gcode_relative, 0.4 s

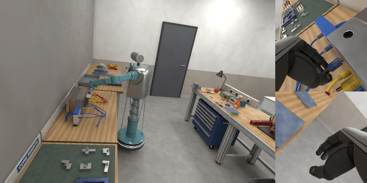R 274 -504 238, 0 0 -100, 35 -94 0, 28, tips 15 25 125, 21 69 125, 4 68 125. L 449 619 151, 16 2 -99, 34 -94 4, 10, tips 15 -28 124, 21 -54 125, 4 -51 126. Base. Camera -359 2105 989, 16 -92 -36, -97 -22 14

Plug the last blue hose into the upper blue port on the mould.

T1 G91 G1 X0.0 Y0.0 Z0.0 A0.0 B0.0 C0.0 S27.7
T2 G91 G1 X0.0 Y0.0 Z0.0 A0.0 B0.0 C0.0 S0.0
T2 M100 (thumb) 3.4 -35.1 -14.3
T2 M100 (index) -1.8 20.2 -10.8
T2 M100 (middle) 1.3 10.0 -6.1
